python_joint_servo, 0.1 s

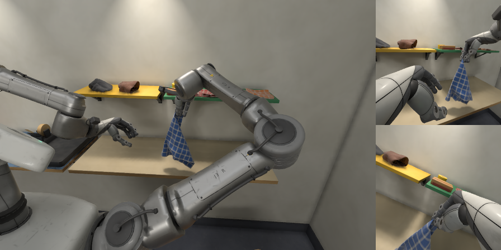R joints 125 92 -95 104 -86 59 -130, 597 -284 309, 25 20 -95, 97 -8 24, 0, tips 19 51 133, 27 57 137, 6 48 131, -12 51 132. L joints 136 51 -95 126 -118 48 -41, 471 -106 242, 17 -65 -74, -97 2 -24, 42, tips 14 -22 134, 25 -80 136, 6 -80 135, -11 -80 131. Torso joints 525. Base. Camera -194 -364 622, 91 4 -42, 5 -100 2
right.servo_j([2.177, 1.597, -1.664, 1.809, -1.497, 1.036, -2.277])
right.gripper.move(0.000)
right.move_thumb(0.019, 0.051, 0.133)
right.move_index(0.027, 0.057, 0.137)
right.move_middle(0.006, 0.048, 0.131)
right.move_ring(-0.012, 0.051, 0.132)
left.servo_j([2.379, 0.892, -1.650, 2.191, -2.068, 0.834, -0.709])
left.gripper.move(0.042)
left.move_thumb(0.014, -0.022, 0.134)
left.move_index(0.025, -0.080, 0.136)
left.move_middle(0.006, -0.080, 0.135)
left.move_ring(-0.011, -0.080, 0.131)
torso.move(0.525)
base.move(0.000, 0.000, 0.000)

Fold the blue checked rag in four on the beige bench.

right.servo_j([2.204, 1.572, -1.640, 1.750, -1.411, 1.064, -2.336])
right.move_thumb(0.022, 0.083, 0.116)
right.move_index(0.019, 0.033, 0.125)
right.move_middle(0.005, 0.044, 0.129)
left.move_thumb(0.014, -0.021, 0.134)
left.move_index(0.024, -0.080, 0.136)
left.move_middle(0.006, -0.080, 0.136)
